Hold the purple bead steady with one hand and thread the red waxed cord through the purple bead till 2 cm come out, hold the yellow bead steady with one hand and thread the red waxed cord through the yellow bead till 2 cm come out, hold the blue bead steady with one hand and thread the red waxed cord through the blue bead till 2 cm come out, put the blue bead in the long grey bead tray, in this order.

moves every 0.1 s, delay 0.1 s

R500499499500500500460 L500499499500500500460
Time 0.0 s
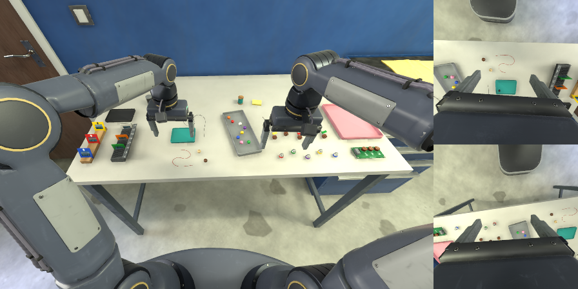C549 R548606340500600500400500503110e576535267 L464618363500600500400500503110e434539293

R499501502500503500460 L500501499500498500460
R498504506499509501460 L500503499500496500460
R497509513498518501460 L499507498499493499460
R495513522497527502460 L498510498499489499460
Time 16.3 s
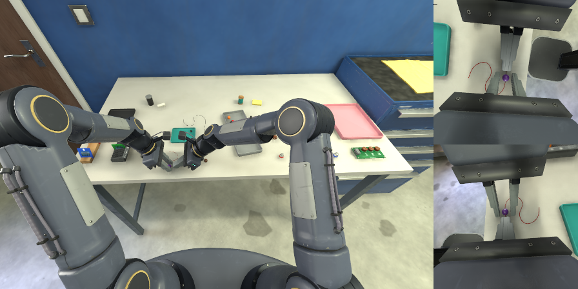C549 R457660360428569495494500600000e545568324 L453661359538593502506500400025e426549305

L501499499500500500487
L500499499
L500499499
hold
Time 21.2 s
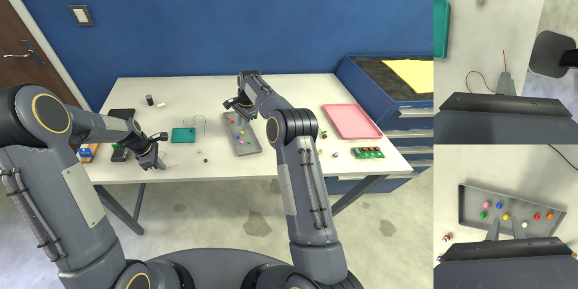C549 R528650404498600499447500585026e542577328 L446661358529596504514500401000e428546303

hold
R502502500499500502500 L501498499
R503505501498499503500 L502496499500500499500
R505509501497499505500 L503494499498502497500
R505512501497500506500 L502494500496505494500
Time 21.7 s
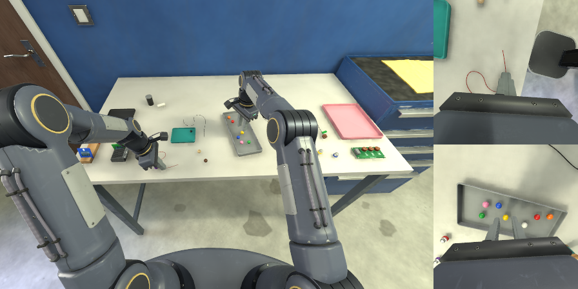C549 R529652405495600497446500584026e544581330 L447660358530595503514499401000e428546303

R505514501497500505500 L502494500494507489500
R503514500498500504500 L501495500492509486500
R501511500499500502500 L500495500491511485500
R501509499 L500495500491511484500
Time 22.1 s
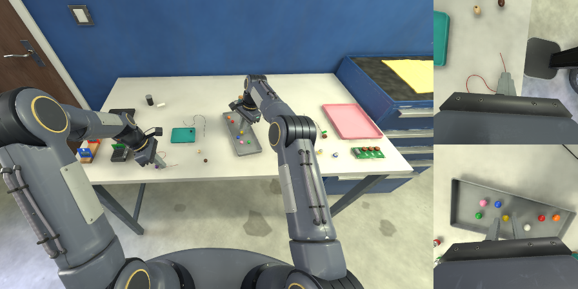C549 R530658405488599493446500584026e546587333 L447658358545589489501487401000e422553308

R500506499 L500495500491510485500
R500502498500500500484 L500495500492509487500
R501500498 L500497499495506491500
L500498499497503495500
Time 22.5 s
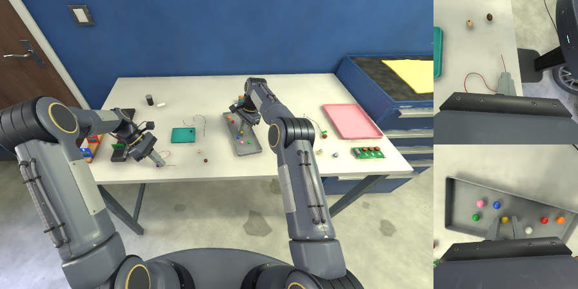C549 R530660405488599492446500584026e546588333 L447656359559575471483476404000e418562315

hold
hold
hold
R500500499500500500494
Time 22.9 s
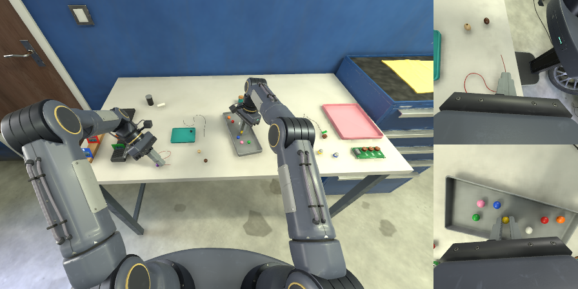C549 R531660405488599492446500584015e546588333 L447656359561573468480475405000e418563316

R500500499500500500504
hold
hold
R501494498
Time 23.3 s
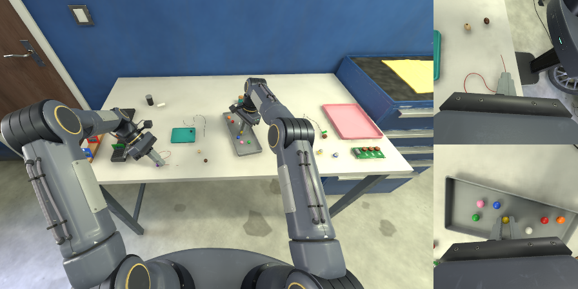C549 R530660405488599492446500584015e546588333 L447656359561573468480475405000e418563316

R499488497501501501500
R492482492500503502500
R485480486499505502500
R475485479499506502500
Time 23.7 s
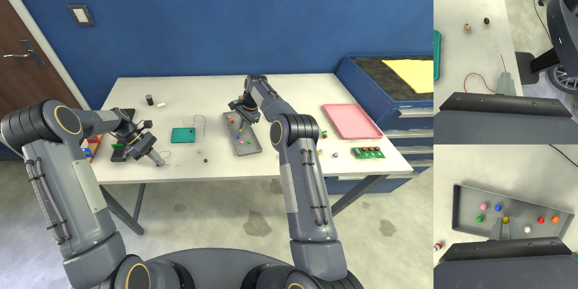C549 R527654403486599493450499587015e546581330 L447656359561573468480475405000e418563316

R466491472499508503500
R460495467498509504500
R458497465498508504500
R457499466499508504500
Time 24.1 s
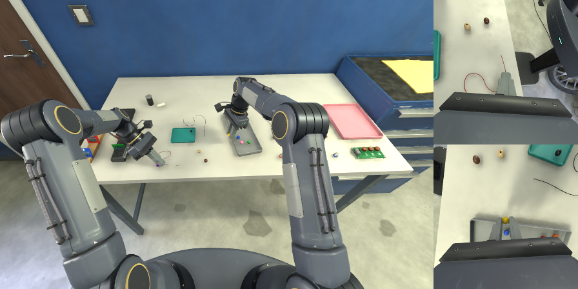C549 R510652390480598493461499592015e542567323 L447656359561573468480475405000e418563316

R456499465499509504500
R457499464499509504500
R459499466499508504500
R459499467498508504500
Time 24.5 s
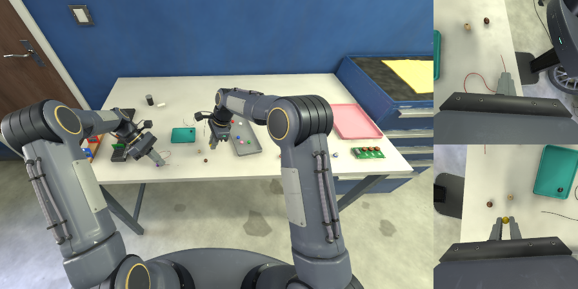C549 R490652375474596495474498596015e536558315 L447656359561573468480475405000e418564317

R460500468498508504500
R466503474499506504500
R473506481499505503500e491500497
R479509486499504502500e492503500
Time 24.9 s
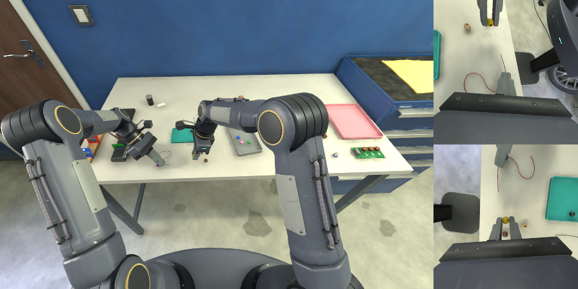C549 R475653364468595495484499599015e531556311 L447656359561573468480475405000e418564317

R483511489500503502500
R484512491500503502500
R486511492500503501500
R490508494500502501500
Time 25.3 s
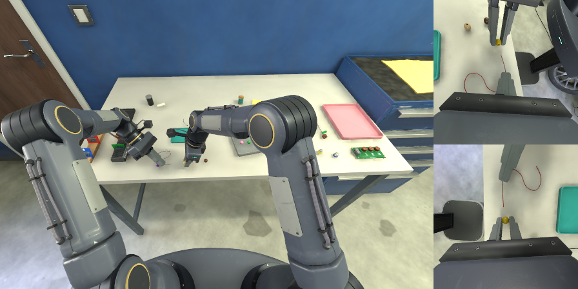C549 R467659360466594497488499599015e526558311 L447656359561573468480475405000e418564317

R494504496
R498501498
hold
hold
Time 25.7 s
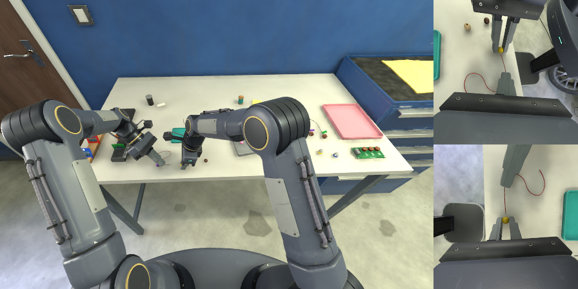C549 R465660359466594497489499599015e525558312 L447656359561573468480475405000e418564317

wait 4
R500499500
R498499500
R497500500
R497500499 L502500499
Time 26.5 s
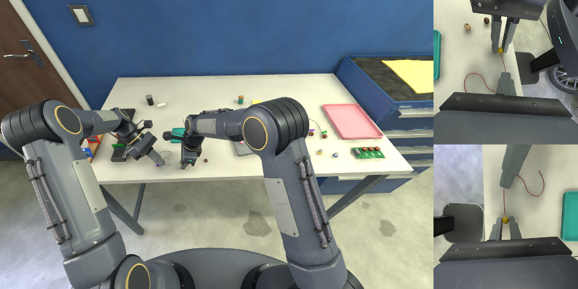C549 R465660360466594497489499599015e525559312 L447656359561573468480475405000e418564317

R498499499 L503500499
L505500499
L507500500500500501500
L509501500500499502500
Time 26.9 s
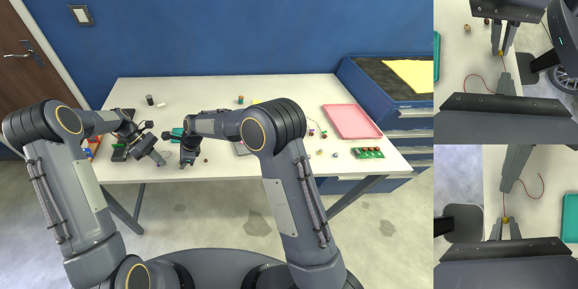C549 R464660360466594497489499599015e524559312 L449656359561573468481475405000e419564317

L511501500500496504500
L512500500500494506500
L512500499500494507500
L512500500500494507500
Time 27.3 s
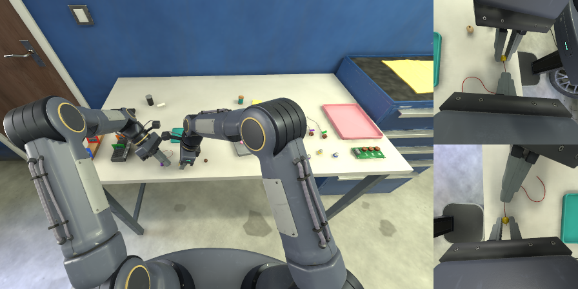C549 R464660360466594497489499599015e524559312 L453657359557578472490473404000e422560316

L512500500500494507500
L512500499500494507500
L510499499500494507500
L507499499500495505500
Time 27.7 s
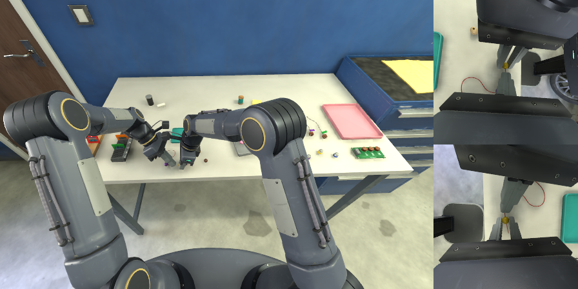C549 R464660360466594497489499599015e524559312 L458657359551583477501473404000e427556314

L505500499501498503500
hold
L501499500500500500500
hold
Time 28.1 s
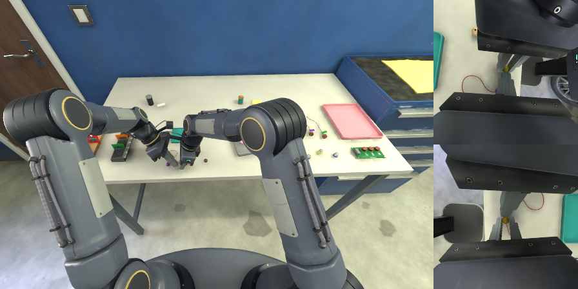C549 R464660360466594497489499599015e524559312 L459657359549584479504473404000e428555314

hold
hold
R501500499500500497500 L501500498500500498500
R501501498501500494500 L501501498501500494500
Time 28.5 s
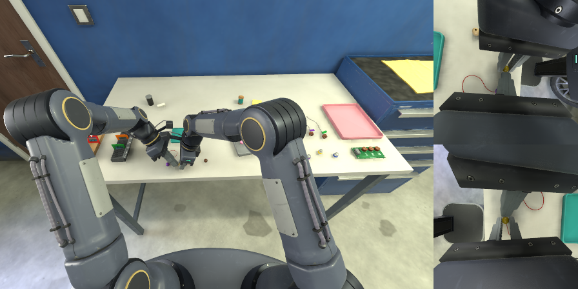C549 R464660360467594497489500599015e523559312 L459658359550584478504473404000e427556314

R501502498501500490500 L500503498501500490500
R502503497501500487500 L500504498501500487500
R502503498501500489500 L500503498501500489500
R501501499501501493510 L500501498501500492500
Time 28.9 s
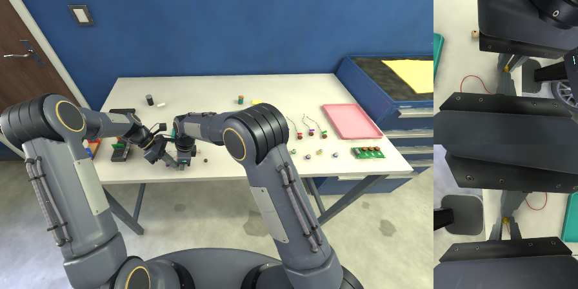C549 R464661359483598498489500599015e514560308 L459659359563575479499474403000e422560315

R502500499501500496509
L501500499
R501499499
hold
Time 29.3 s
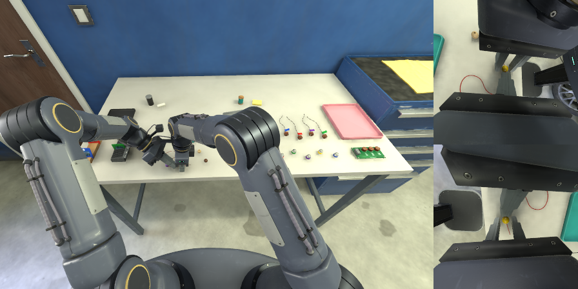C549 R464662359486599499489500599024e512561307 L459660359566572480498474403000e420561315

hold
hold
hold
hold
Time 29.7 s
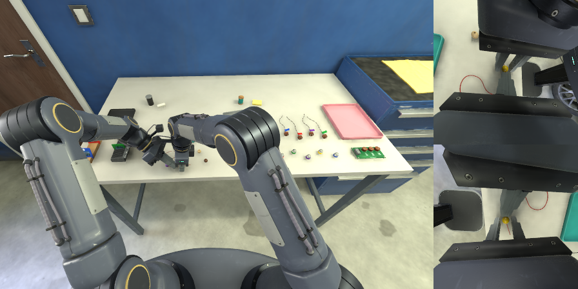C549 R464661359486599499489500599024e512561307 L459660359566573480498474403000e420561315

R501499499500500503500
R502500499499500506500
R504500499498500511500 L501499499502500500500
R504499499498500515500 L501500499505500501500
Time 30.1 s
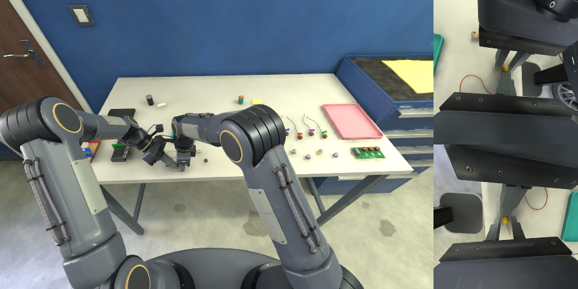C549 R465661359477597497489500599024e518560309 L459660359566573480498475403000e420561315

R506499500498501517500 L501500498508500501500
R506499500498501518500 L502499498511500501500
R506499500498500518500 L501499499512500501500
R507499500498500518500 L501499498511500501500
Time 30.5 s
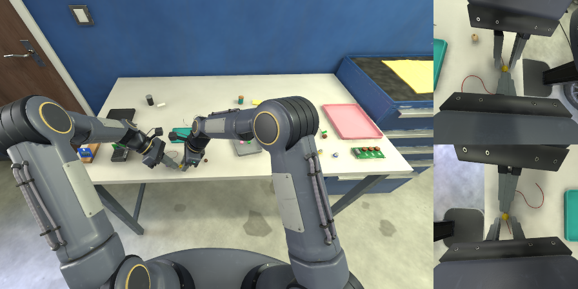C549 R466661360451587495490500599024e535560316 L459660359565576491498490400000e418557311

R507499500497500518500 L500499498509500501500
R507498500498499517500 L500499499506500501500
R505498500499500514500
R503498499499500509500 L501499499
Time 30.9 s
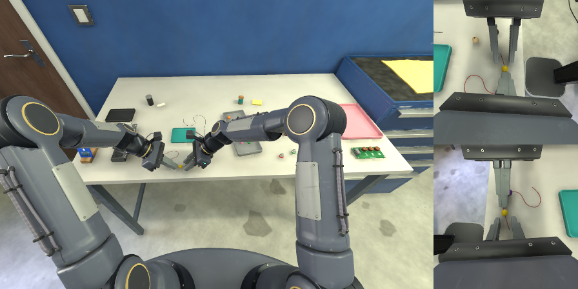C549 R468660360431572493490500599024e552567323 L459660358564577499499500400000e416555308

R501498498499500505500
R501499499
hold
R501499500500500500476 L500499499501500500525
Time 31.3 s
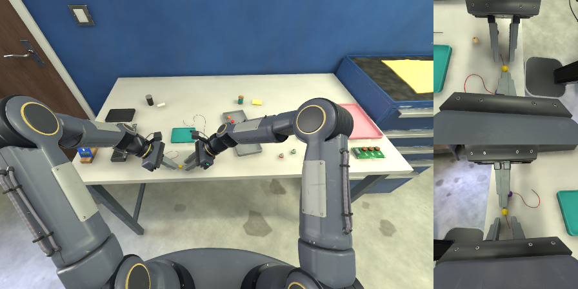C549 R468660360428569492490500599024e555569324 L459660358564577499499500400000e417555308

hold
hold
hold
hold
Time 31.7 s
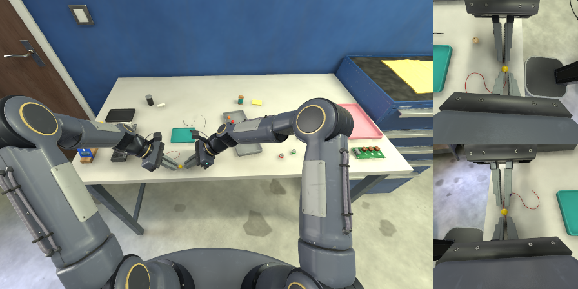C549 R468660360428569492490500599000e555569324 L459660358564577499499500400023e416555307

hold
hold
hold
hold
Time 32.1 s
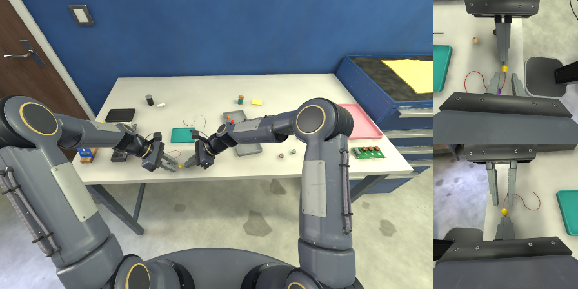C549 R468660360428569492490500599000e555569324 L459660358564577499499500400025e416555307

hold
L503500500500499503500
L505500500499498506500
L507500500499496510500
L509501501499495514500
